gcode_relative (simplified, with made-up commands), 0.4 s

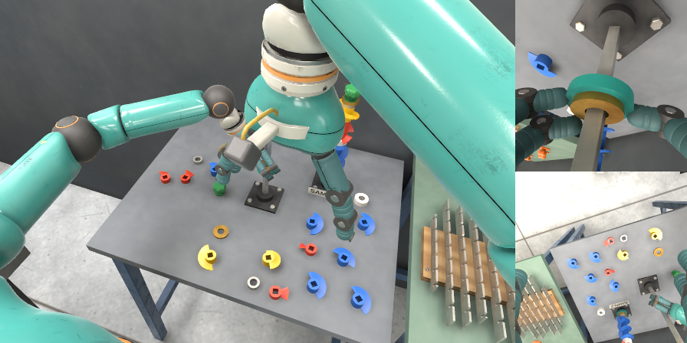R 355 -113 470, 0 0 -100, 0 100 0, 126, tips 0 -75 146, 12 74 147, -12 74 147. L 688 87 121, 30 -43 -85, 65 75 -15, 39, tips 0 29 129, 12 -32 131, -12 -22 129. Base. Camera 131 -217 763, 59 36 -72, 55 -83 3

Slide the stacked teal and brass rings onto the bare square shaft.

T2 G91 G1 X-0.3 Y-0.7 Z-73.5 A0.0 B0.0 C0.0 S25.4
T2 M100 (thumb) 0.0 3.1 1.1
T2 M100 (index) 0.0 -3.1 1.6
T2 M100 (middle) 0.0 -3.2 1.1
